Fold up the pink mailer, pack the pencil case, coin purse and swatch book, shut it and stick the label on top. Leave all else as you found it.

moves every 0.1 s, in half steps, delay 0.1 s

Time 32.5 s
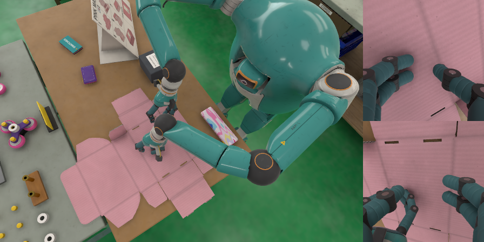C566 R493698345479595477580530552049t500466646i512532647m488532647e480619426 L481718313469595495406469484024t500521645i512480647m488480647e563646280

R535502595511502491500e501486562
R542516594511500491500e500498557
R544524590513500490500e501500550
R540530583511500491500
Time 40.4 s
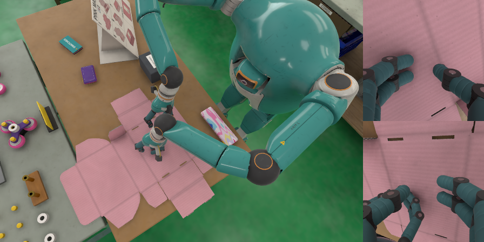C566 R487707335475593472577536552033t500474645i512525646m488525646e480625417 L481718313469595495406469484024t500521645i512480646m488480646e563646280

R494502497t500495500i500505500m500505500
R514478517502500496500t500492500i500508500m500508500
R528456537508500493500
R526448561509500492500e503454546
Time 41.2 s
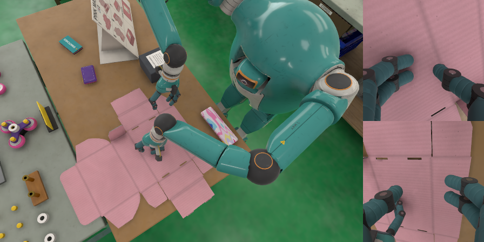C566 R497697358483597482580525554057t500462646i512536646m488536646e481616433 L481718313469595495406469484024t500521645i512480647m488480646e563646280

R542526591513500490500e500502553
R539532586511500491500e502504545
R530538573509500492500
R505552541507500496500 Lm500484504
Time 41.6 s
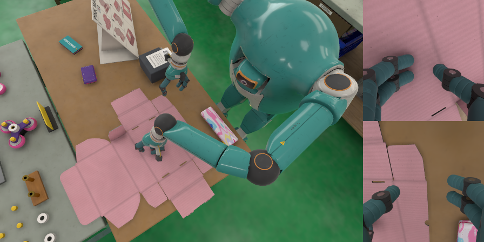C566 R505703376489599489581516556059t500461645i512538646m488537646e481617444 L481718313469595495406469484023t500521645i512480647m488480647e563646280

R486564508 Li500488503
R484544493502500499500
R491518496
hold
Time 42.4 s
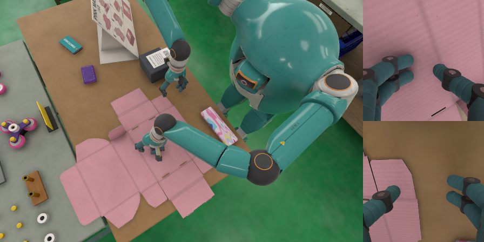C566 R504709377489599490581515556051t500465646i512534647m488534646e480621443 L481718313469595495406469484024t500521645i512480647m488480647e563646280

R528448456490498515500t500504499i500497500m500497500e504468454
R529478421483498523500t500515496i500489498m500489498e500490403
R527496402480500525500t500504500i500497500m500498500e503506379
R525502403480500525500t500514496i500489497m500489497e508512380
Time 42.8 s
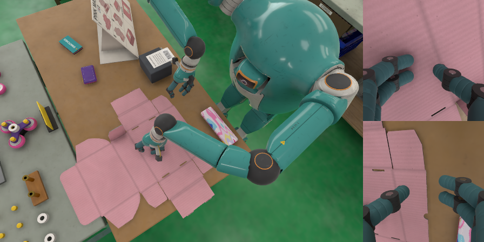C566 R510701363475595479578532554028t500479644i512523646m488523646e481617426 L481718313469595495406469484024t500521645i512480647m488480647e563646280

R524530429484500521500t500495502i500502501m500502501e510534396
R522554453487500514500e508550417 Lm500483504
R513544479e503540457
R503516494
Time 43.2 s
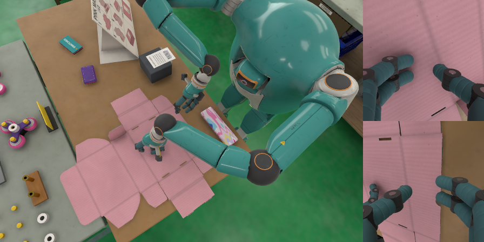C566 R515709352465589472573545551032t500475645i512524647m488525646e482625409 L481718313469595495406469484024t500521645i512480647m488480647e563646280

hold
R497502499500500500500
R497506499
R496524498
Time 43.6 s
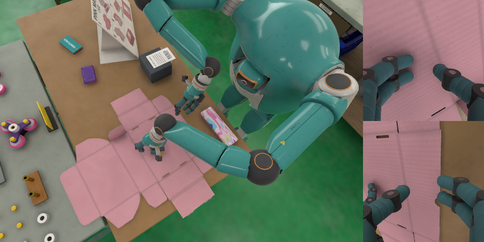C566 R515709351464589471573546551034t500474646i512525647m488525646e482625409 L481718313469595495406469484024t500521645i512480647m488480647e563646280

R495542498
R494542497
R495530496
R496516498 Li500489503
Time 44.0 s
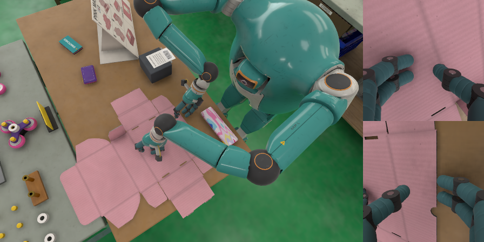C566 R514717351464589472573545551034t500474646i512525647m488525646e482632408 L481718313469595495406469484024t500521645i512480647m488480647e563646280

hold
hold
hold
R495504496
R491506492
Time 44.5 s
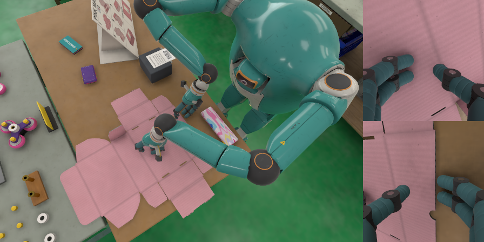C566 R514717351464589471573546550034t500474646i512525647m488525646e482632408 L481718313469595495406469484024t500521645i512480647m488480647e563646280

R488506491e502494496
R486504492e502494499
R487504494
R486504492
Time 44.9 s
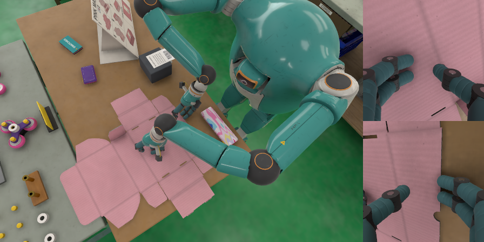C566 R512717349465589472573545551035t500474646i512526646m488526647e482631408 L481718313469595495406468484024t500521645i512480647m488480647e563646280

R487502494m500499500
R489500493
R490500494m500497500
R491502496499500503500i500497500
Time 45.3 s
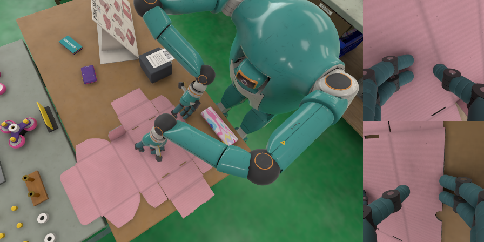C566 R512717349465590472574544551037t500474646i512528647m488528647e482631408 L481718313469595495406468484024t500521645i512480647m488480647e563646280

R491502496i500495500m500496500
Rm500495500
Ri500494500
R487502494i500493499m500494499
R486502492
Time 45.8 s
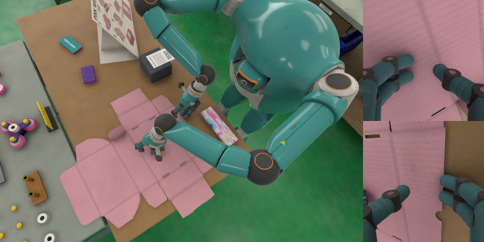C566 R512717349465590472573544552037t500474646i512528647m488527647e482631408 L481718313469595495406468484024t500521645i512480647m488480647e563646280

R486500492i500492499
R486498492m500493499
R485490490i500491498m500492498
R483482491i500490498
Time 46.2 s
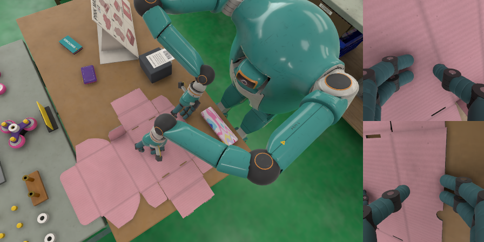C566 R511716349466590473573544552038t500474646i512529648m488529648e482630408 L481718313469595495406468484024t500521645i512480647m488480647e563646280

R482476489m500490497
R481472488i500488497m500489497
R480472486
R478472482i500487497m500488497e503474505 Lm500482503
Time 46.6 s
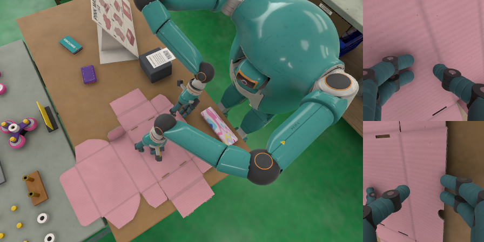C566 R509710347465589472573545551030t500474646i512521646m488521646e482626410 L481718313469595495406468484024t500521645i512480647m488480647e563646280

R484476488i500501500m500501500
R489478493i500506502m500505502
R511484507m500506502 Lm500482504
R533496525i500504501m500504501
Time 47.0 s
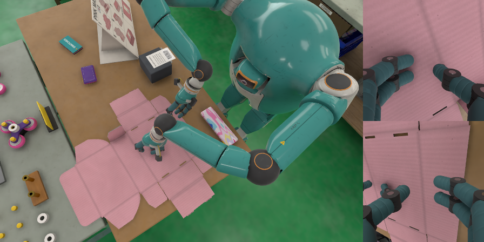C566 R508706347464589472573546551032t500474646i512523647m488523646e482622411 L481718313469595495406468484023t500521645i512480646m488480646e563646280

R538522527i500502500
R530546520e501534477 Li500489504
R513554511e500536479
R500546500
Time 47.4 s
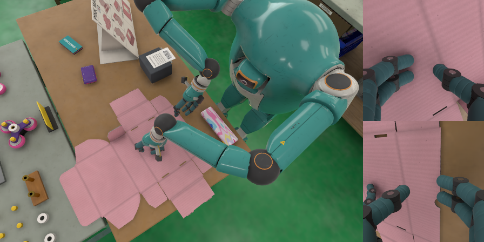C566 R515713351464589472573546551034t500474646i512525647m488525647e482628407 L481718313469595495406468484023t500521645i512480647m488480646e563646280

R485524490 Lm500481504
R474500483 Lm500481504
R474480483
R477466483
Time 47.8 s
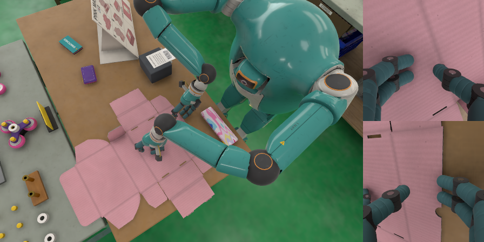C566 R511714349464589472573546551034t500474646i512525647m488525647e482629408 L481718313469595495406468484024t500521645i512480647m488480647e563646280

R473460481e502464515
R465462479499500498500e502464520
R454470480492498493500e496474541
R446480482490496490500e489490557 Li500489503
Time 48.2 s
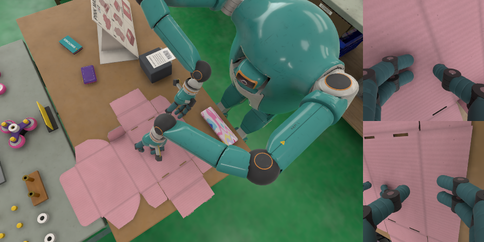C566 R504706344466589469573546550034t500474646i512525647m488525647e481622414 L481718313469595495406468484024t500521645i512480647m488480647e563646280

R441490476496498489500e491494542
R441498469503500489500
R448504465507500489500
R456512467508500491500
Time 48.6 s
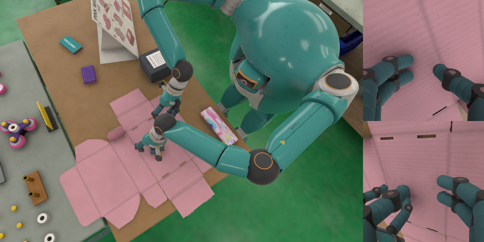C566 R491705338474592470577538551034t500474646i512525647m488525647e481621419 L481718313469595495406468484024t500521645i512480647m488480647e563646280

R464516472
R470516480
R481512488500500500500
R495502498t500496500i500504500m500504500
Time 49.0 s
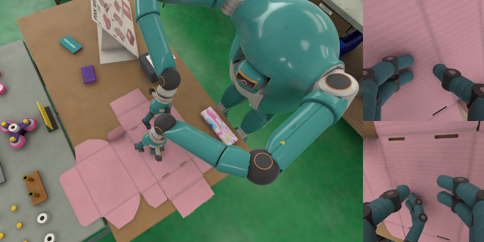C566 R486707335475593472577536552034t500474646i512525647m488525647e481624416 L481718313469595495406468484024t500521645i512480647m488480647e563646280

R513478515503500498500t500492500i500508500m500508500
R528456537508500493500e504462523
R528450562511500491500i500505500e503452546
R521456582513500490500t500497500i500503500m500503500
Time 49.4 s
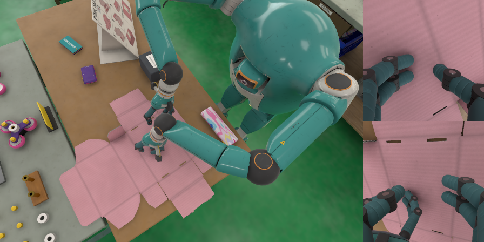C566 R491700342479595476578531554048t500467646i512532647m488532647e481618421 L481718313469595495406468484024t500521645i512480647m488480647e563646280

R523478593513500490500t500494500i500506500m500506500
R533502594513500490500t500495500
R539518593511500491500
R542524591511500491500e501500555
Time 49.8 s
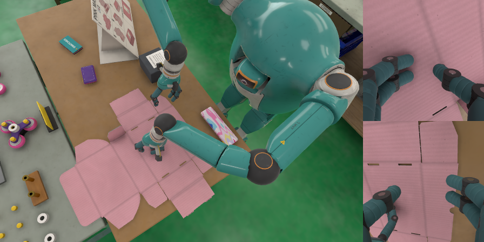C566 R498698362485597483580522556058t500462646i512537647m488537647e481615436 L481718313469595495406468484024t500521645i512480647m488480647e563646280

R539530586511502491500e502504545
R530538573512502493500e497514536
R505554541507500496500e495524512
R485564511
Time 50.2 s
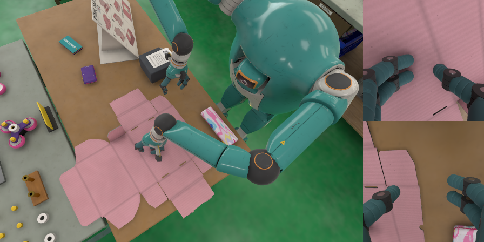C566 R505707378489599490581515557059t500461646i512538647m488538647e481618443 L481718313469595495406468484024t500521645i512480647m488480647e563646280

R483542494
R493518495502500499500 Lm500481503
hold
hold
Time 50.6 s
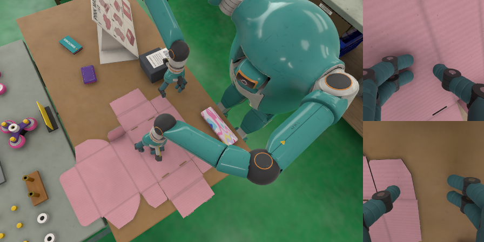C566 R503712377490599491581514557059t500461646i512538647m488538647e480621442 L481718313469595495406468484024t500521645i512480647m488480647e563646280

R513498467493500508500t500504500i500496500m500496500
R530498435485498518500t500512500i500488500m500488500
R536498422482498522500t500512500i500488500m500488500 L507532501
R534498423483500523500t500508498i500494499m500494499e503514400
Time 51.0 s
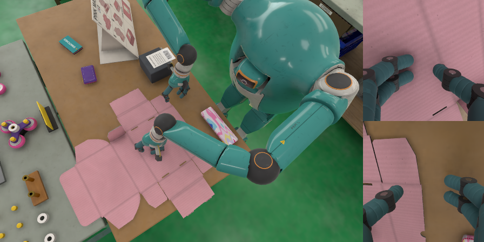C566 R508712364477596481578529555039t500472646i512528647m488528647e479623429 L481719313469595495406468484023t500521645i512480646m488480646e563646280

R534498423483500523500t500503500i500497500m500497500e510514393 Li500490503m500481504
R530500428484500521500t500508498i500494499m500494499e516518403 L505532502i500489503
R519512445487498514500t500518494i500486496m500486496e514524432 L505534502
R507524468493498508500t500504499i500496499m500497499 Lm500480504
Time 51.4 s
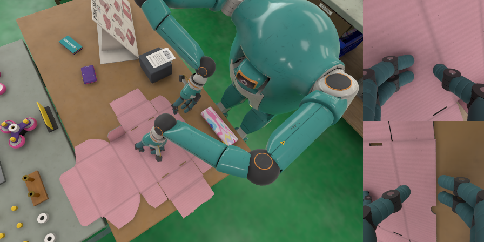C566 R514712351466590472573544552024t500481643i512521645m488521645e482627410 L481719313469595495406468484023t500521645i512480646m488480646e563646280

R499530487t500493502i500504501m500504501
R497524495t500489504 L505536502
R496520498
R496514498 Lm500479505
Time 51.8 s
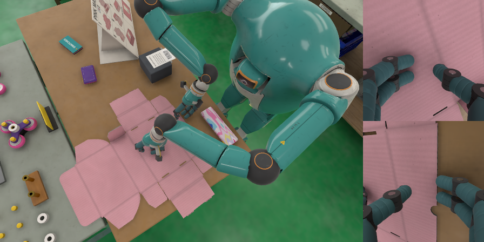C566 R514717350465589471572545552033t500474645i512525646m488525646e482632407 L481719313469595495406468484023t500521645i512481646m488481646e563646280

R496508500 L505538502i500488504
R497504499
hold
Li500487504m500478505
Ri500502501m500501501
hold
Lm500477505
R493502495i500503501m500502501 Li500486504
